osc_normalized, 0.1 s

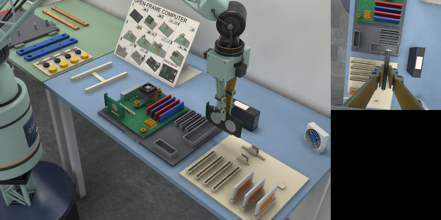R 895 -176 932, 3 -1 -100, 70 71 2, 15. Base. Camera 700 -1223 1744, 0 79 -61, 100 1 1

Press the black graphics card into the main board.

[-0.138, 0.065, -0.004, 0.000, 0.000, 0.000, 1.00, 0.000, 0.000, 0.000]
